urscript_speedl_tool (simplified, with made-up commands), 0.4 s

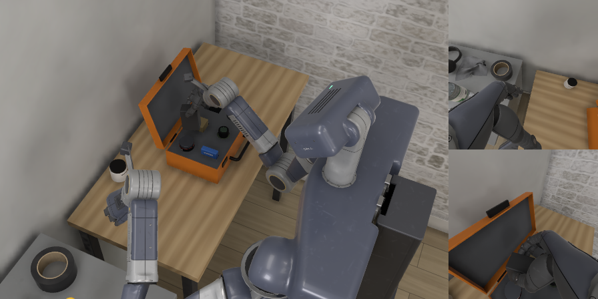R -93 1294 1245, -52 85 -1, 14 10 99, 33, tips 15 21 124, 24 69 126, 6 69 125, -10 43 56, -22 41 51. L -212 1184 816, 28 81 52, 90 -40 14, 96, tips 15 12 123, 21 -106 124, 4 -106 125, -13 -107 122, -28 -104 102. Base. Camera 2324, 1 77 64, 100 -1 0

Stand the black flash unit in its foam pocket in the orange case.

right: speedl(in_tool([-0.065, 0.209, -0.034, -0.16, 0.00, 0.41]), a=5)
right: rq_move(208)
right: set_thumb([0.000, 0.000, 0.000])
right: set_index([0.000, 0.000, 0.000])
right: set_middle([0.000, 0.000, 0.000])
right: set_ring([0.000, 0.000, 0.000])
right: set_little([0.000, 0.000, 0.000])
left: speedl(in_tool([0.001, 0.000, 0.000, 0.00, 0.00, 0.00]), a=5)
left: rq_move(0)
left: set_thumb([0.000, 0.000, 0.000])
left: set_index([0.000, 0.000, 0.000])
left: set_middle([0.000, 0.000, 0.000])
left: set_ring([0.000, 0.000, 0.000])
left: set_little([0.000, 0.000, 0.000])
set_base([0.000, 0.000, 0.000])
